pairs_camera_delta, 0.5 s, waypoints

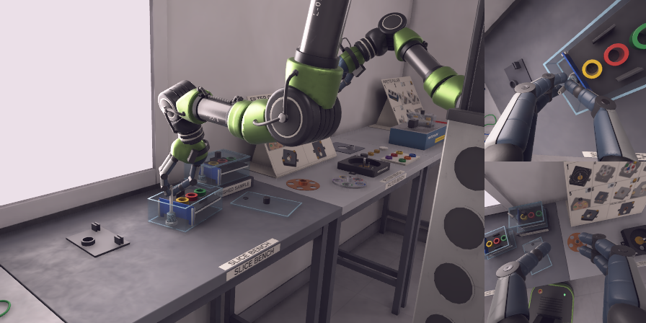R 239 -209 1258, -49 55 68, 74 -16 66, 43, tips 0 -31 146, 12 29 147, -12 29 147. L -175 69 1091, -43 84 33, 86 27 43, 0, tips 0 8 145, 12 -5 145, -12 -10 147. Camera 478, 4 -96 -28

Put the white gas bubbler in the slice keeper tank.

R: position x=+0 y=+0 z=+0 grip=-1 thumb thumb_x=+0 thumb_y=+0 thumb_z=-1 index index_x=+0 index_y=+0 index_z=+0 middle middle_x=+0 middle_y=+0 middle_z=+0 | L: position x=+0 y=+9 z=+2 rotation rx=+0.1 ry=+0.0 rz=+0.1 thumb thumb_x=+0 thumb_y=-4 thumb_z=-1 index index_x=+0 index_y=-1 index_z=+0 middle middle_x=+0 middle_y=+8 middle_z=-3
